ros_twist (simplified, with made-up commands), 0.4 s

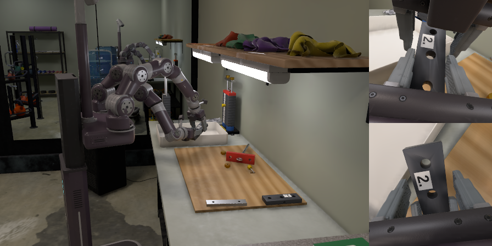R 576 16 136, 33 20 -92, 50 -87 -1, 70. L 544 -1 125, 86 49 -13, 49 -87 0, 50. Base. Camera -273 -1617 662, 40 88 -26, 91 -42 0

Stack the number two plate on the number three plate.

right_twist: {linear: {x: 0.000, y: -0.001, z: 0.018}, angular: {x: 0.00, y: 0.00, z: 0.00}}
right_gripper: {position: 0.070}
left_twist: {linear: {x: 0.000, y: 0.000, z: 0.000}, angular: {x: 0.00, y: 0.00, z: 0.00}}
left_gripper: {position: 0.039}
cmd_vel: {linear: {x: 0.000, y: 0.000}, angular: {z: 0.000}}
